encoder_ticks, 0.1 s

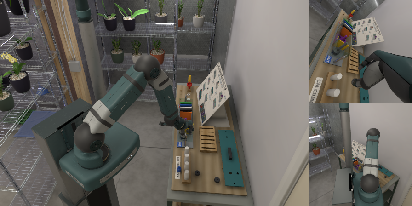R joints -75 49 116 -26 -20, 191 512 200, 22 3 -98, -2 100 3, 21, tips 15 22 124, 15 72 125, 6 43 74. Torso joints 880. Base. Camera 678 -344 1236, -50 59 -63, 78 63 -3
1190,2606,3373,1755,1821,21,15,22,124,15,72,125,6,43,74,880,0,0,2048

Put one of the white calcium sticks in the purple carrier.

1190,2614,3369,1750,1822,21,15,21,124,15,72,125,6,43,74,880,0,0,2048
